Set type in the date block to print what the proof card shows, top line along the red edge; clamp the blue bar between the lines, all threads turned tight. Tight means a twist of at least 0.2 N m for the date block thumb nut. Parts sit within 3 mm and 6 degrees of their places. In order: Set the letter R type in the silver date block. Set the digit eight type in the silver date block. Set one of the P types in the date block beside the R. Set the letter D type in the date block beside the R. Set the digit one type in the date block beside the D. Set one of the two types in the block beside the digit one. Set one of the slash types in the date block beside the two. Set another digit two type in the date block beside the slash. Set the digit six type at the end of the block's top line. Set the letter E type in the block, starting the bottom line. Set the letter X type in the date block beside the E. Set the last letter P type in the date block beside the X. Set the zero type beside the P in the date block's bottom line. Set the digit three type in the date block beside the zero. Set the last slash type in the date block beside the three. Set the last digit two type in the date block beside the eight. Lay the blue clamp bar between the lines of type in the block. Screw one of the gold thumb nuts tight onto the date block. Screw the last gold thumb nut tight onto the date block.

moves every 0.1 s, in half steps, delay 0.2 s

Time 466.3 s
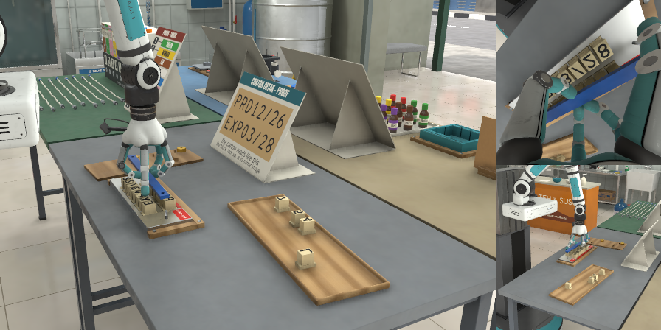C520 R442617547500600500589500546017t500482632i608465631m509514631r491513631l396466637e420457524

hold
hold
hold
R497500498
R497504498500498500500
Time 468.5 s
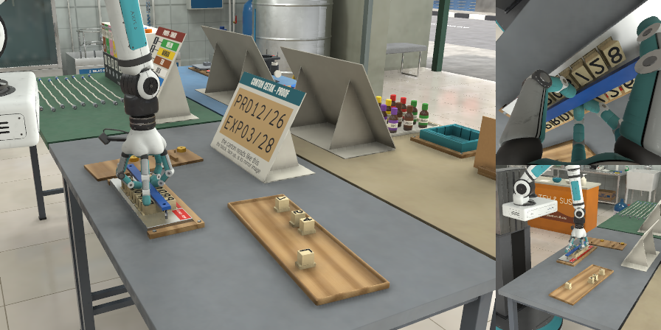C520 R442622547500600499588500547020t500480632i607465632m509515632r491514632l394465635e423461527

Rm502502500
Rt500499500
Rl501501501
hold
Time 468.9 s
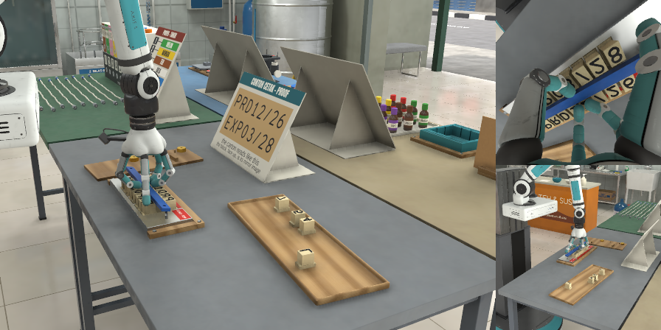C520 R442621547500600499588500547026t500478631i607465632m511517631r489517631l395466636e423461526

hold
R498490499l502501502
R498478499
R499466497i502499499m501501500l499500499
R499458497t500499501i503499498m501501501r499501501l494498495
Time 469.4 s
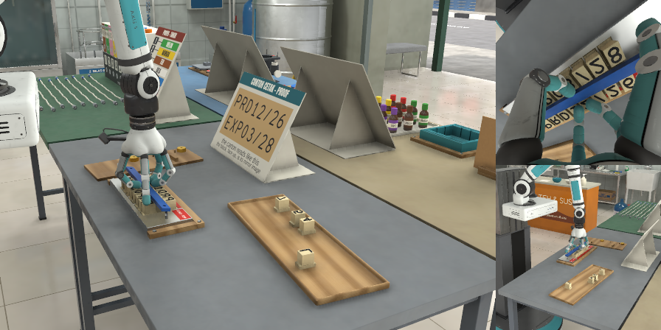C520 R442620547500600499588500547026t500478631i607465632m511517631r489517631l396466637e421459525

R498466496i503499499m502501501r498501501l492497493
R498478499i503499499l493497494
Ri502499499m501501501l495498496
hold
